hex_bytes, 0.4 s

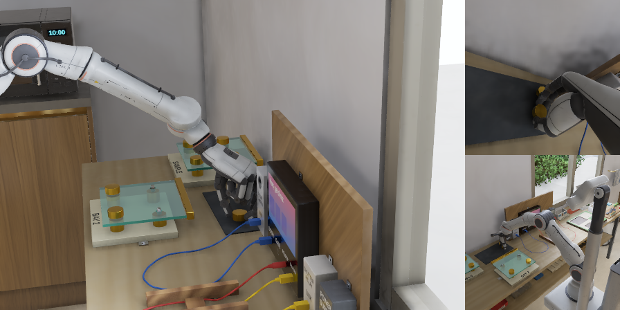R -6 795 1781, -1 100 -1, 97 0 -23, 30, tips 21 40 177, 34 91 178, 8 92 178, -14 58 81, -31 59 73. Base. Camera 829, -1 34 94, 100 3 0

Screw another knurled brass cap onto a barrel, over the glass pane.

8336EB4697F97FF7CAE448008008008008008008008008008058147EB7F980C7FB800800800
